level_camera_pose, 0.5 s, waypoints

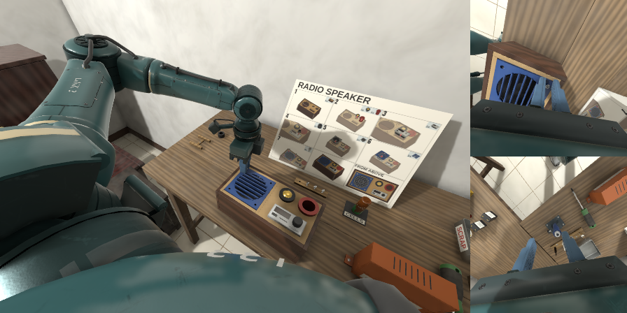R 531 255 -102, 0 100 1, -52 -1 85, 49. L 30 404 361, 0 100 0, 41 0 91, 13. Base. Head 37 45. Camera 1318, 0 71 71, 100 0 0
R633564224500600501448499585049 L507601340500600500541500591013 B500500500 E500500

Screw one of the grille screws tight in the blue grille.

L508601341500600500597500526000
